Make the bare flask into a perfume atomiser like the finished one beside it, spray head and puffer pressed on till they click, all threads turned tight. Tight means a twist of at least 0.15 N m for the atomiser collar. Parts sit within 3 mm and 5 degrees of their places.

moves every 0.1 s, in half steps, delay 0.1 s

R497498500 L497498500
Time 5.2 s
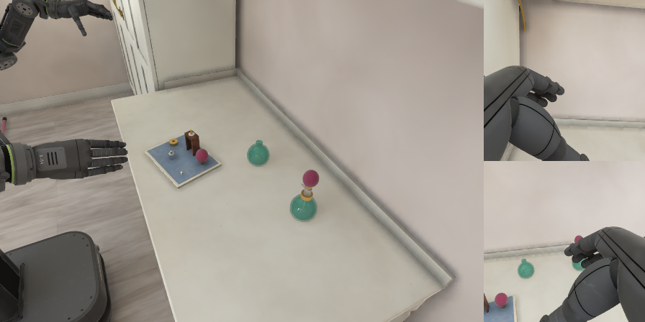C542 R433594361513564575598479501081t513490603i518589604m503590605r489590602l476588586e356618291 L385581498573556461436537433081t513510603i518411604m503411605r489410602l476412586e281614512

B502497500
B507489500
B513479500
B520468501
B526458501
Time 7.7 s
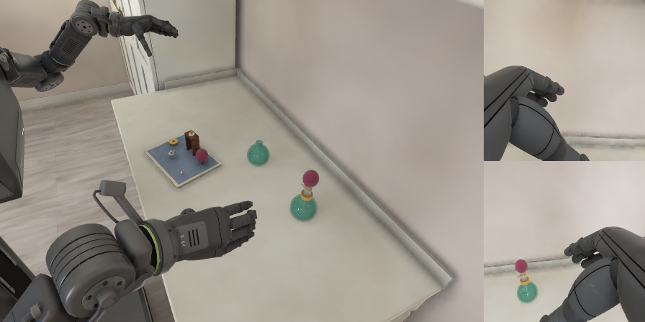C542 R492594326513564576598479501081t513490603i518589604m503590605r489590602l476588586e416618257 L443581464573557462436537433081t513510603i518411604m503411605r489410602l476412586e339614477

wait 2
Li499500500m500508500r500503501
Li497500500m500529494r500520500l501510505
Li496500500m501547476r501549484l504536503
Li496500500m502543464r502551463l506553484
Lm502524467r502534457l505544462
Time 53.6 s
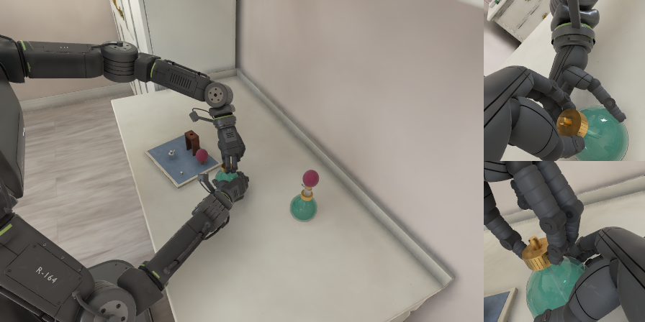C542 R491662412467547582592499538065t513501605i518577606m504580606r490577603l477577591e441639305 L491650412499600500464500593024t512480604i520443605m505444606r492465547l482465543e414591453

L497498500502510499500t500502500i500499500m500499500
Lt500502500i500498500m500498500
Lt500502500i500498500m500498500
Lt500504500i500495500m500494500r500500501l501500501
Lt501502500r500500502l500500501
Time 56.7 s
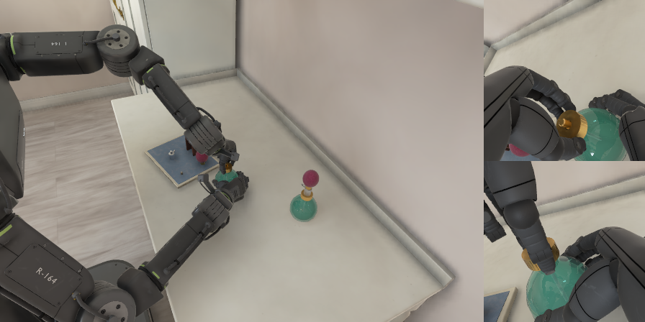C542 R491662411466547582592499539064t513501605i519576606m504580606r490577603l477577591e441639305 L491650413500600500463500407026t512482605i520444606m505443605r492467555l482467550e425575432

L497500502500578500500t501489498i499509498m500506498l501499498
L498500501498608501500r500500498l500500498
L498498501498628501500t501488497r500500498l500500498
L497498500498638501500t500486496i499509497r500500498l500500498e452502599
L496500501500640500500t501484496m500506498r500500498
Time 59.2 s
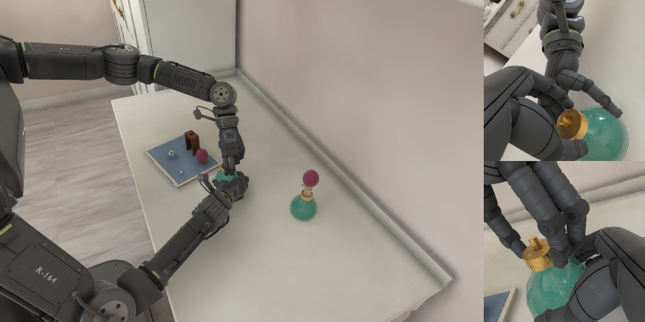C542 R491662411466547582592499539065t513501605i518577606m504580606r490577603l477577591e441639305 L491650412500600501473499596036t513485605i520437606m506437605r492467553l482467547e416591449

L498500501500442500500
L500500503502410499500t500499500r500500502
L498498501502390499500l500500501e474434552
L494496499499386498500
L493498498496392498500e501434512
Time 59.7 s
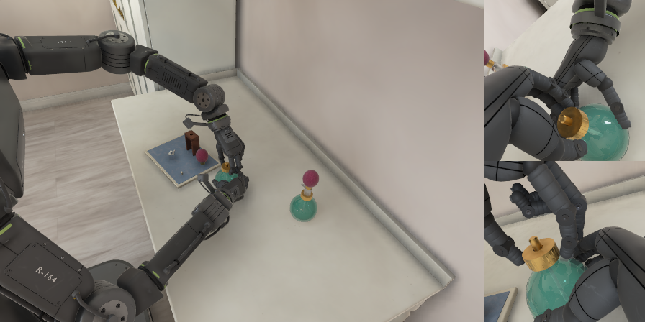C542 R491662411466547582592498539065t513501605i518577606m504580606r490577603l477577591e441639305 L491650413499600503435498576035t512485605i520437605m506437605r492467555l482467550e412587458

Re501498504 L493500498496388498500e500480503
L497498500497376500500
L501494502499362496500
L503494500501356494500e536526445
L502496499502354496500e551514419
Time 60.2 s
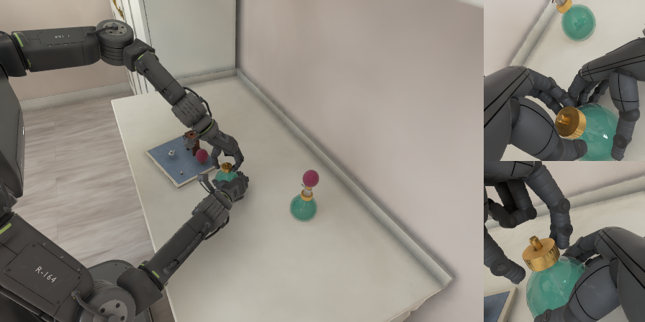C542 R491662411467547582592498539065t513501605i518577606m504580606r490577603l477577591e441638305 L490650413498600500400498492035t512484605i520437605m506437605r492467556l482467550e412580458

L500498500502352499500e562492393
L498498501502362499500t500494500i500504500m500506500e561468381
L497498500503380500500e554456376
L497496500504412499500t500494500i500505500e538458398
L497494500503448500500t500500499i500504500m500506499
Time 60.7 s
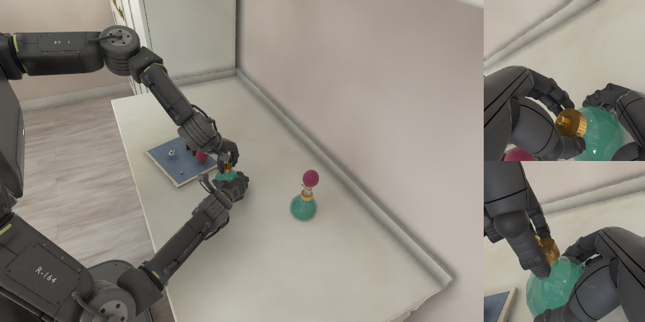C542 R491662411466547582592498539065t514501605i518577606m504580606r490577603l477577591e441639305 L491650413500600499450499414027t512481605i520440605m506442606r492467556l482467550e423578439

Li500504500m500501499
Li500503500
Lt502491499i499501500m500503499r500500499
Lt502485498i499503499m499506499r500500498l500500498
Lt502486498i499504499r500500497l501500498
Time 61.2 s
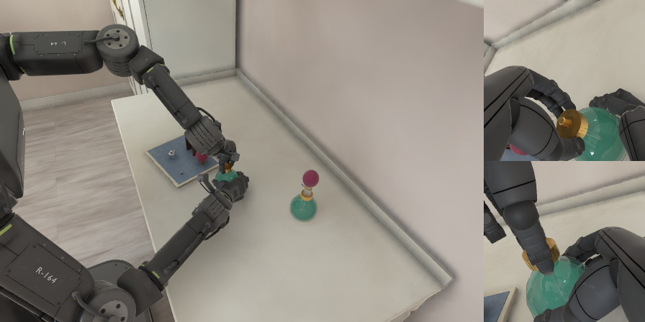C542 R491662411466547582592498539065t514501605i518577606m504580606r490577603l477577591e441639305 L491650413500600500464500407026t512481604i520442606m506443605r492467555l482467550e426575431

Li499505498
Lm500506498r500500498l501499498
L497498502i499506498r500500498
Lt501488497r500500498l500500498
Lr500500498l500500498
Lt501487497m500506498r500500498
Lr500500498l500500498
Lr500499498
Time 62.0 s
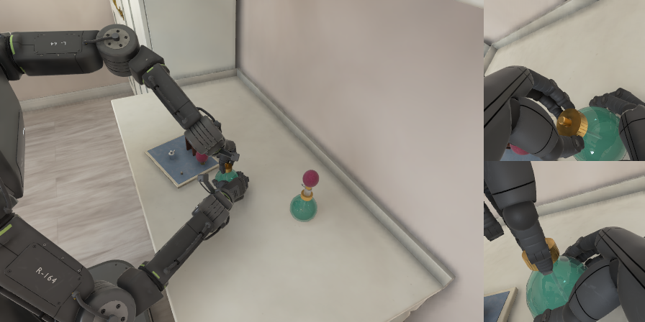C542 R491662411466547582592498539065t514501605i518577606m504580606r490577603l477577591e441639305 L491650412500600500464500407024t511480605i520442605m505443605r492467550l482466545e426575431

L498498501500504500500t501486497m500507498l500500498
L498498501500528500500m500507497l500499499e493502528
Rt500544490m501487499 L498500501500556500500t501486496r499499499l500499499e481512557
L500500503499592498500i499507498
L500498503499618498500t500485496l500499499
L498498501499634498500r500499499
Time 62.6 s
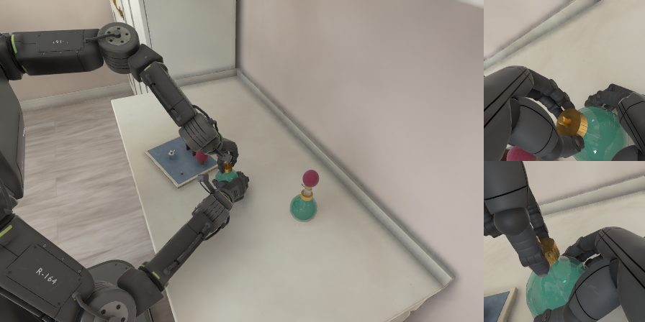C542 R491662411466547582592499539065t514501605i518577606m504580606r490577603l477577591e441639305 L491650412499600500447500415024t512480605i520442605m505443605r492465548l482466543e423575438

L497498500500640500500e451500595
L496500501498642501500
L496500501498640501500
L498498501497628500500
L500498500498614497500
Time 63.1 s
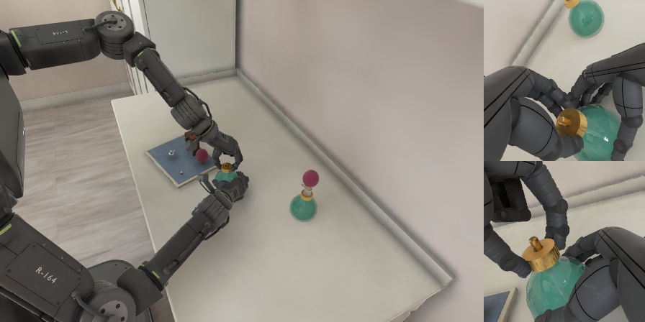C542 R491662411467547582592499539065t513501605i518577606m504580606r490577603l477577591e441639305 L491650412498600501400498504024t511479604i520442605m505443605r492464547l482465542e414574456

L503498500498606497500
L501498502498610497500
L498498501497618500500
L497498500494612499500
L495498496494596499500t499489497i500506499m500506498
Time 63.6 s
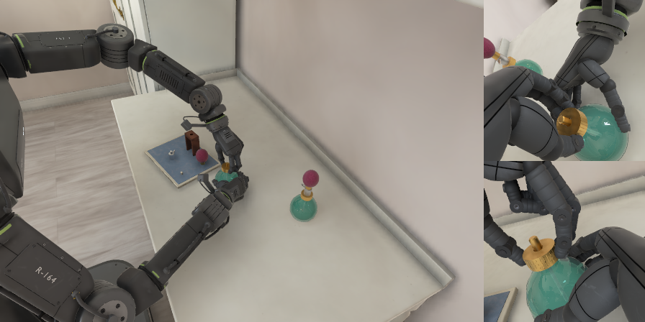C542 R491661411467547582592499538064t513501605i518577606m504580606r490577603l477577591e441639305 L491650413499600502428498569024t512479604i520442605m505443605r492464547l482465542e412585458

L495498496496564501500t500496499i500502499m500503499
L496496498500534500500t500501500i500499500m500499500
Lm500499500
Lt500501500i500498500m500498500
L497498500t500502500i500498500m500498500
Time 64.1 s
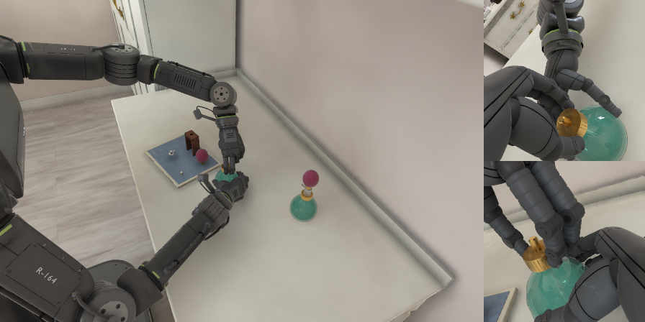C542 R491662411467547582592499539065t513501605i518577606m504580606r490577603l477577591e441639305 L491650412500600500474500596027t512481605i520440605m505441605r492464547l482465542e416591449

L497500500500500500500t500504500i500497500m500497500
hold
Li500499500m500498500r500502502l500501501
Lt501501500r500502505l500502505
L497498500500498500500m500499500r500501504l500501503
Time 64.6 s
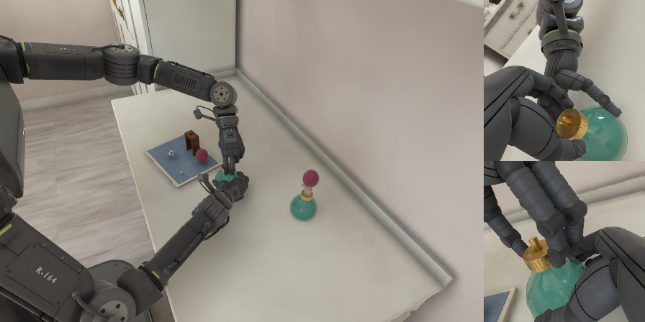C542 R491662411467547582592499539065t513501605i518577606m504580606r490577603l477577591e441639305 L491650412500600500474500597034t512484604i520437605m505438605r492465547l482465543e416591449

L497498500500484500500r500500503l501501505
L497498500500464500500r500500502
L498498501502428499500i500499500l501501503
L500498503502398499500r500500502e466450561
L498498501500386497500r500500502l500500501
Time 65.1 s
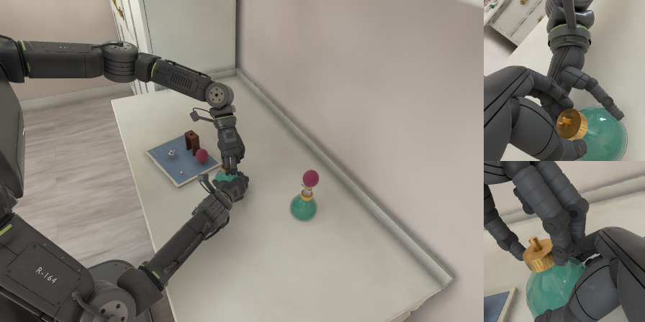C542 R491662411466547582592499539065t513501605i518577606m504580606r490577603l477577591e441639305 L491650412499600501463499593034t512484604i520437605m506437605r492466552l482467548e414590454

L494498499496388498500l500500501
L492498496496394498500r500500502e502444506
L493498498497386500500e502492499
L499498498499374498500
L504496502499362496500
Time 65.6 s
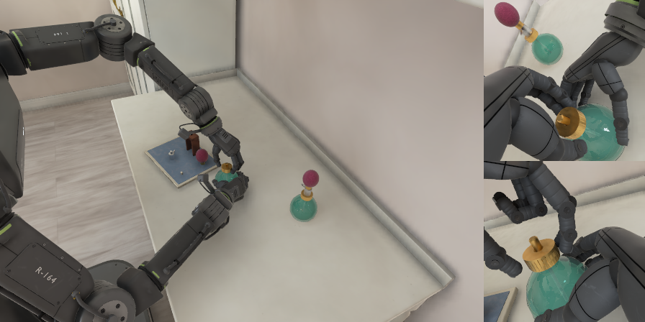C542 R491662411466547582592499539065t513501605i518577606m504580606r490577603l477577591e441639305 L490650412498600501406498533035t512484604i520437605m506437605r492466555l482467550e411578460

L504494502501356494500e542522436
L500496500502356496500e553498415
L497498500502358499500t500497500i500502500m500503500e562474390
Rt502544490i497474497m499487499 L497498500503374500500t500495500i500504500m500505500e556472388
L498494501503396500500t500495500m500505500e544468396
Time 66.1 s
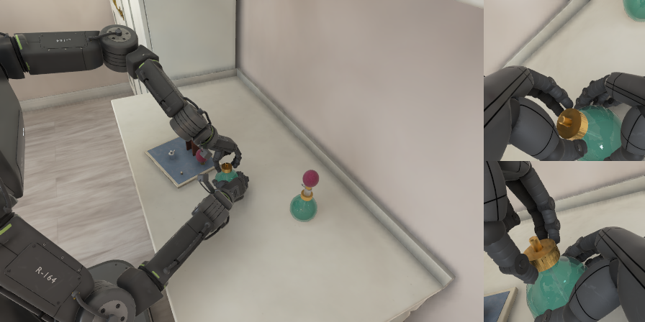C542 R491662411467547582592499539065t513501605i518577606m504580606r490577603l477577591e441639305 L490650413499600499421499439034t512484604i520437605m505437605r492466556l482467550e419580448

L497496500503432500500t500498500i500504500m500505500
Lt501501500i500504500m500505500e515488456
Lm500505500
L498498501t501498500i500499501m500501500
Lt501492499i499501500m500503499r500500499
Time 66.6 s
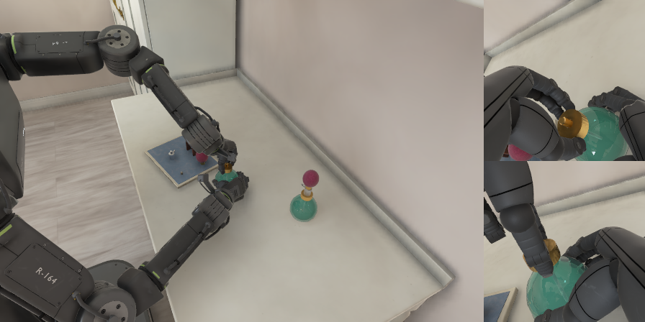C542 R491661411466547582592498539065t513501605i517577606m503580606r490577603l477577591e441639305 L491650413500600500457500409027t512483605i520442605m506444606r492466556l482467550e425576434

Lt501486497i499504499m499505497r500500497l500500498
L497498500500512500500t502480495i499509498m499509496l501500498
L497498500500532500500t502477493i499511497m499512495e488510534
L498498501500564500500r500500498l501500498e479514561
L500500503500594500500t502476492i498512496m500513495r500500498
